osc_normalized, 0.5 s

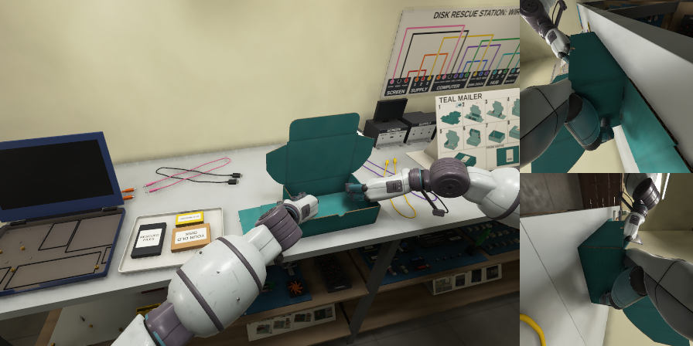R 817 -112 45, 81 15 -57, -12 99 8, 9, tips 19 43 155, 32 73 152, 6 70 151. L 824 115 38, 90 9 -42, -9 100 0, 0, tips 26 -43 134, 28 -61 135, 8 -58 78. Base. Camera 249 325 586, 80 -16 -58, -21 -98 -2

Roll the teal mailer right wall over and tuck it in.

[-0.002, -0.032, -0.085, -0.043, -0.081, -0.060, 0.99, 0.000, 0.000, 0.000, 0.000, 0.000, 0.000, 0.000, 0.000, 0.000, 0.000, 0.000, 0.000, 0.000, 0.000, 0.000, 1.00, 0.000, 0.000, 0.000, 0.000, 0.000, 0.000, 0.000, 0.000, 0.000, 0.000, 0.001, 0.001]
